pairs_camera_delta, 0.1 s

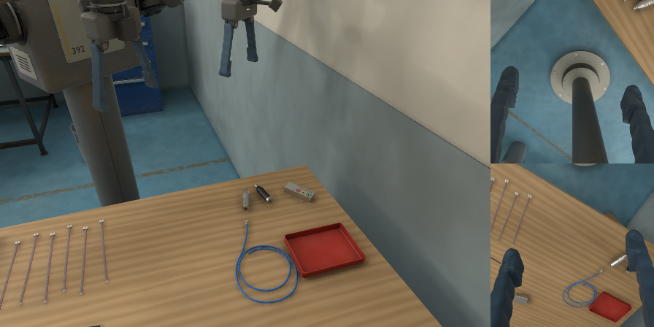R -248 -149 692, -1 81 59, 52 -49 69, 124. L -16 -267 882, -2 81 59, -52 49 -70, 124. Camera 1397, 1 -81 -59

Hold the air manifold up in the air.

R: grip=-40 | L: grip=-40
